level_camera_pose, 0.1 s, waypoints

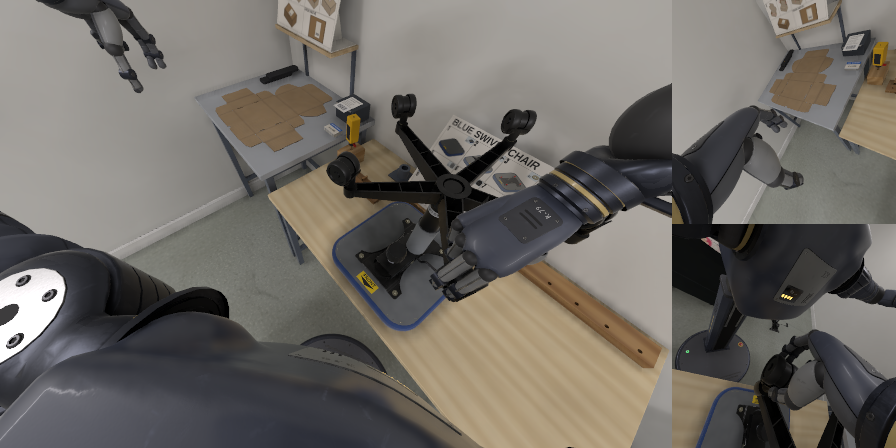R 177 299 107, -3 100 1, -92 -3 -40, 46, tips 15 15 124, 23 76 125, 6 76 126, -10 43 56, -22 41 51. L -358 195 472, 0 100 0, 7 0 -100, 78, tips 15 0 124, 24 -93 126, 6 -93 125, -10 -40 66, -21 -39 59. Base. Head 21 57. Camera 728, 0 84 55, 100 0 0
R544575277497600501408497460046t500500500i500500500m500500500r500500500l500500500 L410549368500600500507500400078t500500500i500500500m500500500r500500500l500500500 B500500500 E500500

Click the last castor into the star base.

R544574277497600501408498460044t500498500 L410549368500600500508500400078t500501500 E499500
